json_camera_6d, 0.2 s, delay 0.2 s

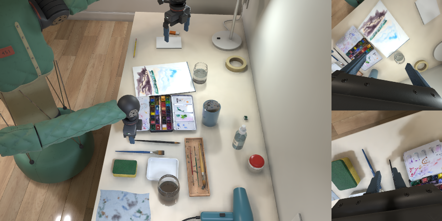R -143 117 1335, 0 64 77, 9 -77 64, 33. L 49 -347 1381, -1 64 77, 74 -51 43, 110. Camera 1146, 0 -64 -77
{"right": {"position": [-0.143, 0.117, 1.335], "rotation": [-0.996, -0.069, 0.057, 0.089, -0.765, 0.637], "gripper": 0.033}, "left": {"position": [0.049, -0.347, 1.381], "rotation": [-0.668, -0.574, 0.474, 0.744, -0.510, 0.432], "gripper": 0.110}}

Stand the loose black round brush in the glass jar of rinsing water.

{"right": {"position": [-0.136, 0.116, 1.336], "rotation": [-0.996, -0.069, 0.056, 0.089, -0.765, 0.638], "gripper": 0.033}, "left": {"position": [0.049, -0.347, 1.381], "rotation": [-0.668, -0.573, 0.475, 0.744, -0.511, 0.431], "gripper": 0.110}}
